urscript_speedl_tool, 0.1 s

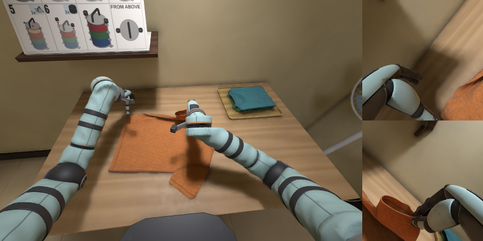R 47 441 399, 1 91 42, 2 -42 91, 0, tips 14 33 105, 18 41 105, 4 40 106. L -239 475 473, 0 100 2, -3 2 -100, 81, tips 12 11 103, 18 -89 104, 4 -89 105. Base. Head -5 42. Camera 1333, 1 78 63, 100 -1 0

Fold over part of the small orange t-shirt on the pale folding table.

speedl(in_tool([0.000, -0.061, -0.005, -0.07, 0.01, 0.00]), a=5) # right
rq_move(255) # right
set_thumb([0.000, 0.000, 0.000]) # right
set_index([0.000, 0.000, 0.000]) # right
set_middle([0.000, 0.000, 0.000]) # right
speedl(in_tool([-0.019, -0.003, 0.001, -0.04, 0.00, 0.00]), a=5) # left
rq_move(0) # left
set_thumb([0.000, 0.000, 0.000]) # left
set_index([0.000, 0.000, 0.000]) # left
set_middle([0.000, 0.000, 0.000]) # left
set_base([0.000, 0.000, 0.00])
set_head([0.00, 0.00])
